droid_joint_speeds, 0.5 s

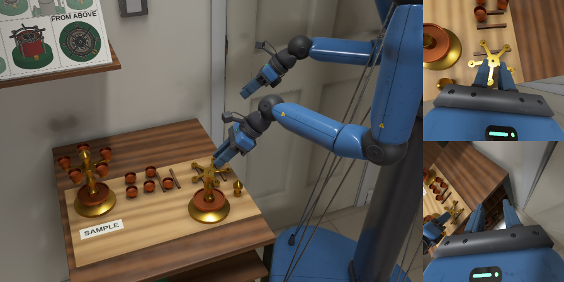R joints -3 -36 131 0 -50 -163, 372 -200 158, 71 4 -71, -16 -96 -21, 42. L joints -40 -10 100 -32 -65 -125, 446 51 68, 64 9 -77, 14 -99 0, 24. Torso joints 776. Base. Camera 391 1034 845, 6 -81 -59, -100 -8 0

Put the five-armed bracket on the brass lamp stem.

[0.00, 0.00, 0.00, 0.00, 0.00, 0.00, 0.56, 0.00, 0.01, -0.16, -0.03, 0.14, 0.07, 0.74, 0.000, 0.000, 0.000, 0.000]
